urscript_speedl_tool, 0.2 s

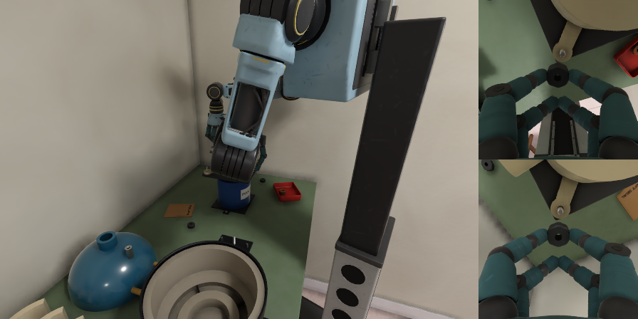R -98 364 1021, 0 100 1, -71 0 -71, 20, tips 19 -18 131, 19 19 131, -19 6 127, -19 -6 127. L 43 366 766, -1 100 -1, 67 1 75, 20, tips 19 18 131, 19 -19 131, -19 -6 127, -19 7 127. Base. Camera 594, 0 40 91, 100 1 0

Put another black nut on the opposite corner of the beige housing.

speedl(in_tool([0.007, 0.002, 0.003, 0.01, -0.01, -0.05]), a=5) # right
rq_move(243) # right
set_thumb([0.000, 0.000, 0.000]) # right
set_index([0.000, 0.000, 0.000]) # right
set_middle([0.000, 0.000, 0.000]) # right
set_ring([0.000, 0.000, 0.000]) # right
speedl(in_tool([0.004, 0.002, -0.002, -0.03, -0.01, 0.01]), a=5) # left
rq_move(243) # left
set_thumb([0.000, 0.000, 0.000]) # left
set_index([0.000, 0.000, 0.000]) # left
set_middle([0.000, 0.005, 0.000]) # left
set_ring([0.000, -0.005, -0.001]) # left
set_base([0.000, 0.000, 0.00])
